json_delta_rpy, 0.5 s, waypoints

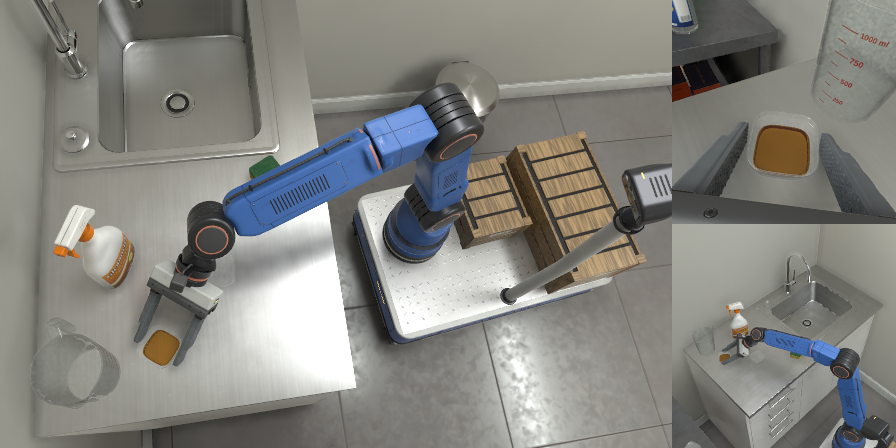R 1050 202 936, 56 57 -60, 71 -70 -1, 80. Camera 849 400 2037, -18 -31 -93, -96 27 9

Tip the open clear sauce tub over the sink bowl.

{"arm": {"rotation": {"roll": -0.1, "pitch": -0.1, "yaw": 0.4}, "grip": 0.55}}
